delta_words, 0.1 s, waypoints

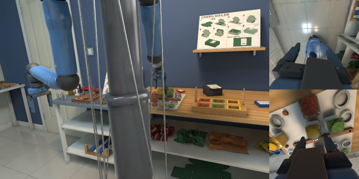R 178 390 1466, 0 100 0, 85 0 -53, 63. L -563 339 1014, 0 100 0, 61 0 79, 94. Base. Camera 1284, -2 26 97, 100 7 0

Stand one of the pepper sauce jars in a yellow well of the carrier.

R right 10 down 33 away 15 tipaway 0 L right 0 B500500500
